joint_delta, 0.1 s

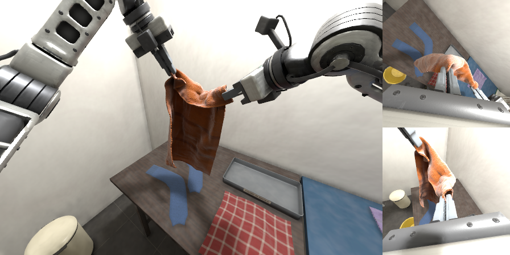R joints 97 36 -64 112 -109 66 19, 492 -7 1300, 64 59 -49, 76 -58 29, 3. L joints 108 33 -56 72 -89 103 50, 536 170 1355, 41 -35 -84, 3 -92 40, 4. Torso joints 483. Base. Head 12 28. Camera 129 19 1384, 86 18 -47, 21 -98 0

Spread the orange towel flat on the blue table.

R556470489464537573457497 L500500500500500500498496 B500500500
